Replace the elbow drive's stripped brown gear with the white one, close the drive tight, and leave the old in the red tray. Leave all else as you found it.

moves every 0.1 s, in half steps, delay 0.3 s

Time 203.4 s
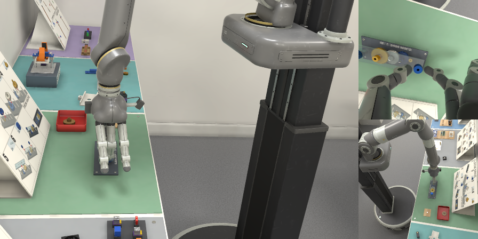C525 R462665541500600500542500409027t500474676i530621661m500524678r470625657e484500557

R500500500500394500500e493506532
R502500500500394500500
R500502500500396500500m500499500
R500502500500398500500t500503499i500498501m500494498r500499501
R500502502500400500500t500502500i500500499m500497500r500500499
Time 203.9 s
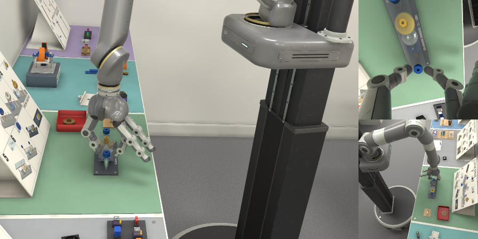C525 R462665541500600500600500491027t500474676i530625657m500524678r470625657e481502567

R500502502500416500500t500505500i500501499m500495500r500500499
R502500500500438500500m500497501r500501499
R502498502500466500500t500504500m500495500
R502500502500494500500t500499500m500495500
R502500500500522500500t500505499i500498502m500494498r500498502
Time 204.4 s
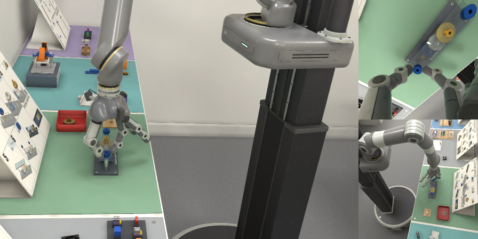C525 R462665541500600500564500577020t500476676i530625656m500519678r470624657e479505576

R502500500500544500500t500509497i500493506m500489495r500493506
R500500498500568500500t500514495i500493506m500484493r500493506
R500500498500590500500i500493506r500493506
R500500498500602500500t500513495i500492506m500484493r500492506
R500500500500606500500i500492506m500483493r500492506
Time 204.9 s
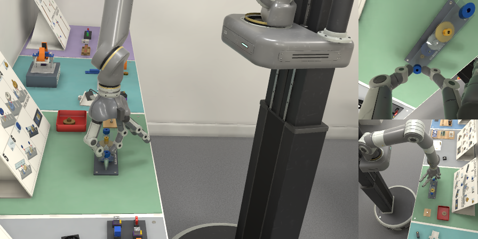C525 R463665542500600500578500563017t500476676i530622660m500517678r470622659e479504575

R500498498500606500500i500492506r500492506
R500498498500606500500t500512496i500492505r500492505
R500500498500606500500i500492505r500492505
R500500498500604500500
R498498500500604500500i500493504r500493504
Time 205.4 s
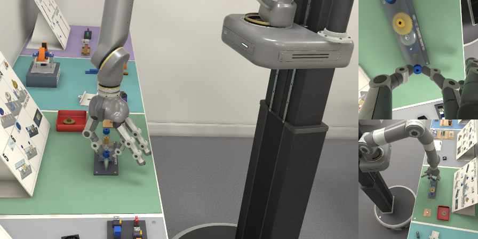C525 R463665541500600500595500468016t500478676i530611668m500517678r470611668e481502567

R498498500500606500500
R498500500500606500500
R498500500500604500500i500497501r500496502
R498498500500604500500
R498498502502606500500i500497501
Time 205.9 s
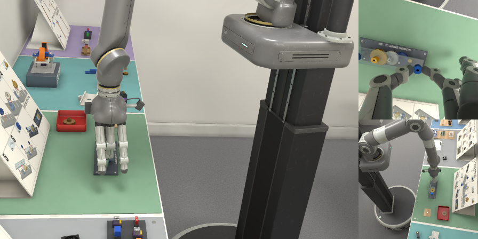C525 R463665541500600499520499402016t500478676i530601674m500517678r470601674e483501558

R498500502500606500500i500496502r500498501
R498500502500606500500
R498498502500604500500
R498500502500604500500
R500500502500604500500
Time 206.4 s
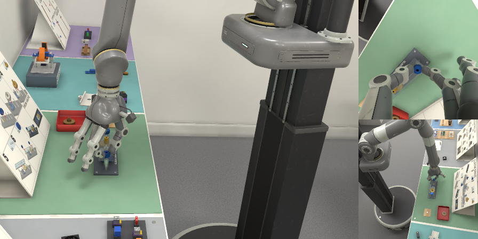C525 R462665541500600500426500433016t500478676i530596676m500517678r470598675e485500551

R500498502500604500500
R500500504500604500500
R500500504500604500500t500511496m500485494r500499500
R500498502500588500500t500505499m500493498
R500500502500566500500t500499500m500501500r500501500
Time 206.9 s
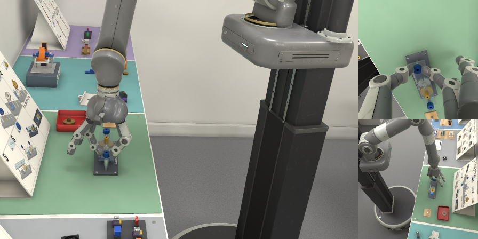C525 R462665541500600500408500539016t500478676i530595677m500517678r470597676e488501543

R500500502500538500500t500498500m500502500r500501500
R500500502500514500500t500497500m500503500
R500500500t500497500m500504500
Rt500497499m500504500
hold
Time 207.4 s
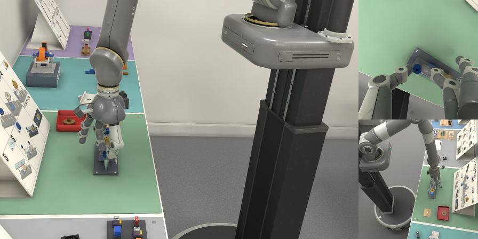C525 R462665542500600500441500581020t500475676i530595677m500518678r470597676e489501540

R502500500500498500500t500500499i500511494m500503500r500510494
R502498498500482500500t500501500i500517491r500518489
R502496498500460500500i500517490m500502500r500520487
R502496498500432500500i500516489r500515489
R500498500500408500500i500513490r500511491
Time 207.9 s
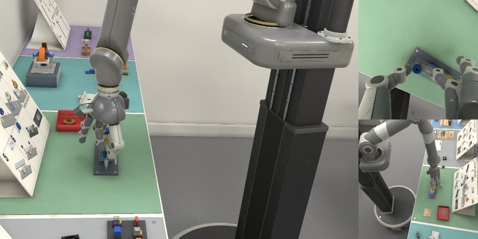C525 R462665542500600500436500577028t500472675i530603672m500523678r470605671e489501540

R500500500500398500500i500512491r500508494
R500500500500394500500
R500498500500394500500i500504497
R500498500500394500500r500501499
R500500500500396500500
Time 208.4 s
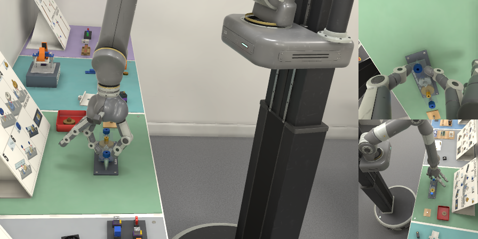C525 R462665541500600500401500512028t500473676i530622659m500524678r470623658e488500545

R500500500500396500500
R500500500500396500500
R500500500502394500500i500501499
R500500500502394500500
R500500500500396498500
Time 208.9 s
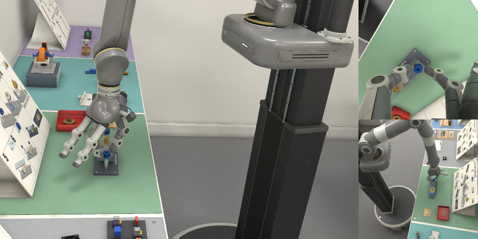C525 R462664541499600500448499414028t500473676i530624658m500524678r470625657e485500552

R502500500500396498500
R500500502500396500500i500502498
R500500500500396500500
R500500500500394500500e493504526
R500500502500394500500
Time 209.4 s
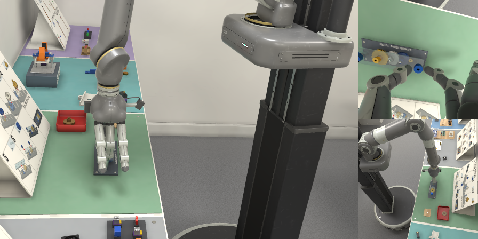C525 R462664541500600500539500408028t500473676i530623658m500524678r470625657e483500558

R502500500500394500500
R500502502500394500500
R500502502500396500500t500501500i500502498m500499500
R500502500500398500500t500502500m500496499r500499501
R500504500500398500500t500501500m500499500r500500501
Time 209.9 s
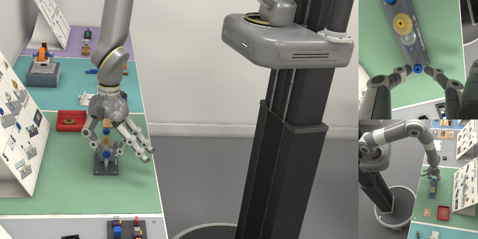C525 R463665541500600500600500497028t500473676i530623659m500524678r470625657e481502569

R500502500500412500500t500504500m500495500e493516538
R500500502498432500500t500504500
R500500502498460500500t500504500m500495500
R502500500500488500500t500499500m500495500r500501499
R502500500500516500500m500495500
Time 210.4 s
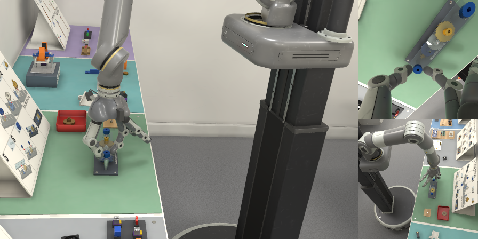C525 R462665542500600500566500576021t500476676i530622660m500520678r470624658e479506579

R502500500500540500500t500504499i500502498m500495498r500500499
R502500500500566498500t500510497i500498501m500489495r500497502e505490464
R502500498500590498500t500514496i500494505m500484493r500493506
R500500498502604500500i500492506r500493506
R500500500500606500500t500513496i500494505r500494504
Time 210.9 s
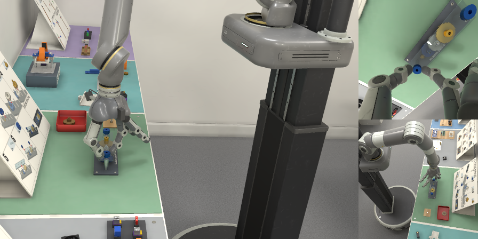C525 R463665542500600500576500565018t500475676i530621660m500517678r470622660e479505578

R500500498500606500500t500512496i500495503m500484494r500494504
R500500498502606500500i500498501r500495503
R500500498502606500500i500498501r500493504
R500500498500604500500i500494503m500484493r500493504
R498500498500604500500i500494504r500493504
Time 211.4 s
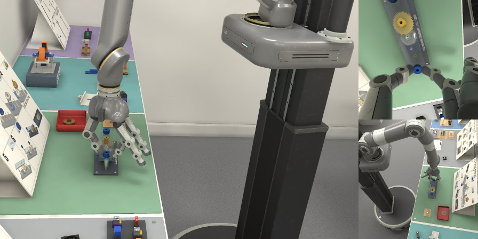C525 R463665541500600500595500470016t500478676i530609669m500517678r470610668e481502566

R498500500500606500500i500494504r500493504
R498500500500606500500i500495503
R498500500500604500500i500499501r500496502
R498500500500604500500
R498500500500606500500
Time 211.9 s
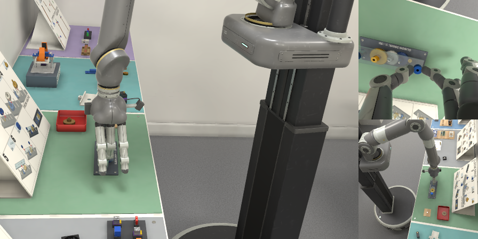C525 R463665541500600500522500402016t500478676i530603673m500517678r470601674e483501557

R498500502502604500500i500504497r500498500
R498498502502604500500
R498500502500606500500i500505497r500498501
R498500502500604500500i500498501r500498501
R498498504500604500500
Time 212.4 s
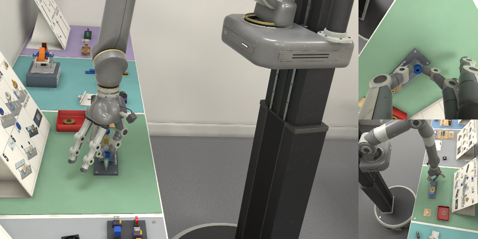C525 R462665541500600500428500431016t500478676i530604673m500517678r470597676e485501550

R500500504500604500500i500499501
R500500502500604500500i500499500
R500500504500606500500t500511496m500484494
R500500504500590502500t500505498i500498501m500492497
R500500502500568500500t500500499i500501500m500501500
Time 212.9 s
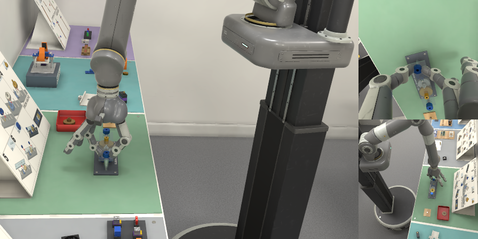C525 R462665541500600500404500527016t500478676i530605672m500517677r470594676e487501544

R500500502500540500500t500499500i500501500m500502500
R502500502500514500500t500498500m500503500
Rt500497500m500504500
R500500500t500497500
hold
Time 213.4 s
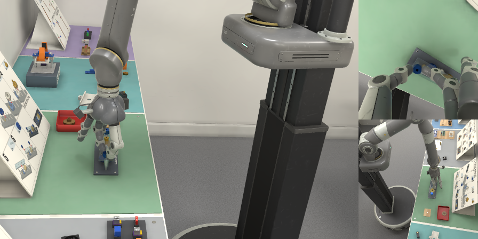C525 R462665542500600500441500581020t500475676i530604673m500519678r470594676e489501539

R502498498502486500500i500503498m500503500r500504498
R502494498502464500500t500501500i500509494r500516491
R502494498500438500500t500501500i500514490r500517491
R500498500498412500500i500514489r500516490
R500500500500400500500i500512490m500501500r500515490
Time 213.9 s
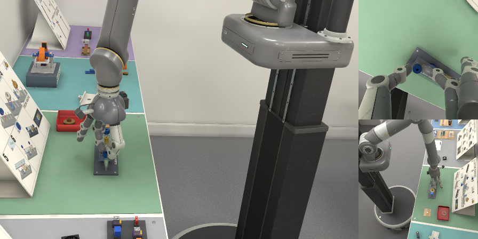C525 R462665541500600501431500572027t500473676i530607671m500523678r470599674e490501539

R500500500500398500500i500508493r500513490
R500500498500398500500i500505495r500510492
R500500500500398500500i500503498
R500500500500398498500r500505496
R500500500500398498500
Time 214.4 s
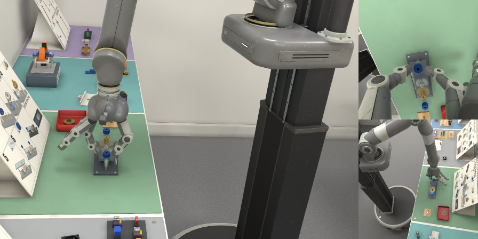C525 R462665541499600500401499486028t500473676i530623658m500524678r470621660e487500546

R500500500500398500500r500503497
R500500500500398500500
R500498500500398500500
R500500500500398500500
R502500500500398500500
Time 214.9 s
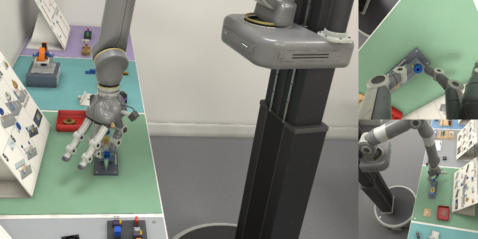C525 R462665541500600500450500413028t500473676i530625657m500524678r470625657e485500551

R500500502500398500500e495502518
R500500500500398500500
R500502500500398500500t500501500
R500504500500400500500t500502499m500498499
R500504502500400500500t500506498i500498502m500492498r500496504
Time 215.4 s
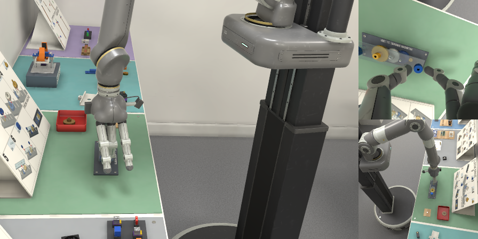C525 R462665541500600500548500412028t500473676i530624657m500524678r470625657e483500558

R502502502500412500500t500505500i500500499m500496500r500501500
R502500500500434500500
R502500498500462500500t500498501i500501499m500502501
Rt500503499i500502498m500495499r500499501
R502500498500516500500t500507497i500499501m500489496r500495504
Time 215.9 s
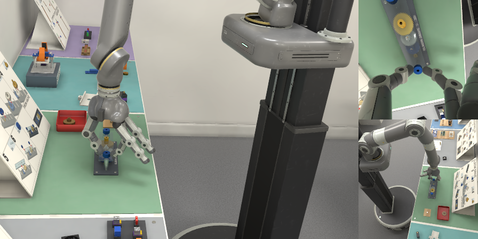C525 R463665541500600500599500485020t500477675i530623659m500520677r470624658e481502566

R502500500500540500500t500511496i500494505m500485494r500491507
R500500500500564500500i500492506r500491507
R500498498500586500500t500512496i500492506m500486495r500492506
R500498498500600500500i500493505r500492505
R500500498500602500500i500493505r500492505
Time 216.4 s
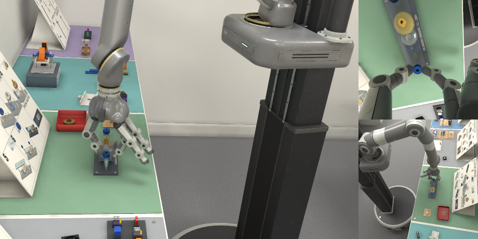C525 R463665541500600500595500467017t500477675i530616664m500518676r470617664e481502564

R498500498500602500500r500492505
R498498498500602500500r500492505
R498498498500602500500i500500499r500492505
R498500500500602500500i500501499r500492504
R498500500500602500500
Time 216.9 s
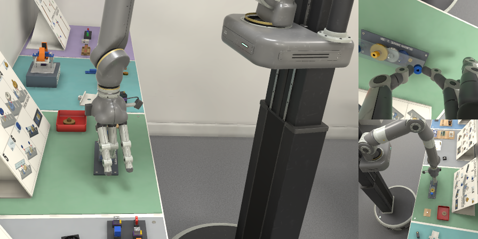C525 R463665541500600500524500403017t500478675i530607671m500518677r470605671e483501556

R498500500500602500500i500495503
R498498500500600500500i500495503r500497501
R498498502500600500500
R498500502500602500500
R498500502500602500500i500498501
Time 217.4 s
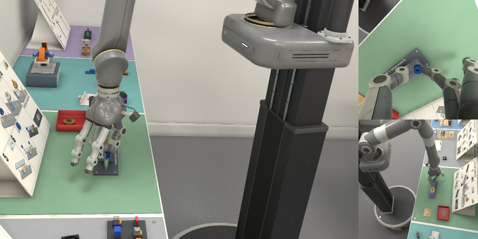C525 R462665541500600500438500421017t500478675i530605672m500518677r470597675e485501551

R498498502502602500500
R498498504502602500500
R500500504500602500500i500498501
R500500504500600500500t500510496
R500498504500586500500t500505499i500499500m500493498
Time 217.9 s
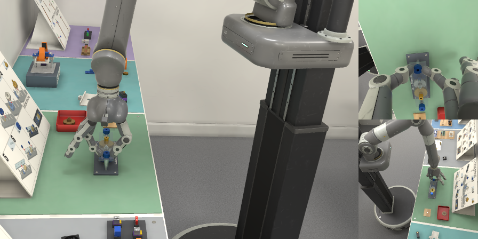C525 R462665541500600500402500520017t500478675i530601674m500518677r470595676e488501544

R500498502500566502500t500500499i500501500m500501500
R500500502500540502500t500499500m500502500
R500500502500514500500t500498500m500503500
Rt500498500m500503500
hold
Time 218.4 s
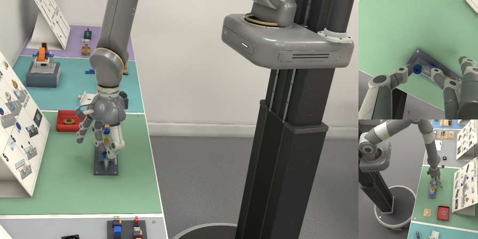C525 R462665541500600500440500580020t500476676i530602674m500519677r470595676e489501539

hold
R502498500500484500500
R502496498500462500500
R502496498500436500500
R502498498500410500500i500508495m500501500r500512494
R500498500500398500500i500509494m500502501r500520489
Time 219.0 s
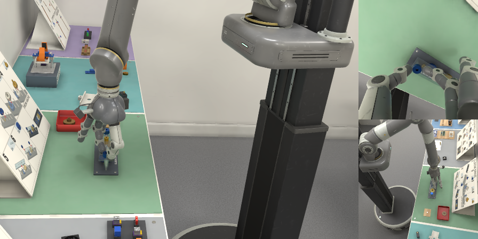C525 R462665542500600500437500578025t500474676i530602674m500521677r470595676e489501540

R500498500500394500500i500517488r500520488
R500500500500394500500i500513490m500502501r500516489
R500500500500396500500i500513490r500512491
R500500500500396500500i500508493
R500500500502394500500m500501500r500505496
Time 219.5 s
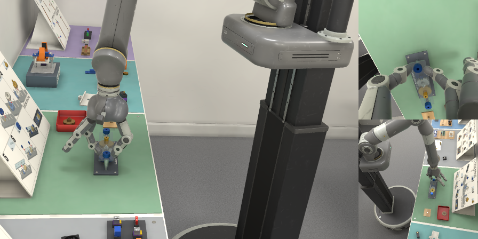C525 R462665541499600500400499493026t500474676i530614666m500523678r470614666e487500547

R500500500502394500500
R500500500500396498500r500501499
R500500502500396498500
R500500502500396500500
R502500498500396500500
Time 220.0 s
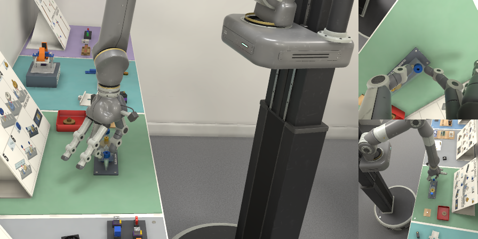C525 R462665541499600500447500415027t500474676i530624658m500524678r470624658e485500551

R502502498500396500500t500501500m500499500
R500504502500394500500t500502499m500496499r500501499e493506522
R500504502500394500500t500506498i500495504m500490497r500499501
R502502500500410500500t500505500i500501500m500495500r500502498
R502500500500432500500m500497501
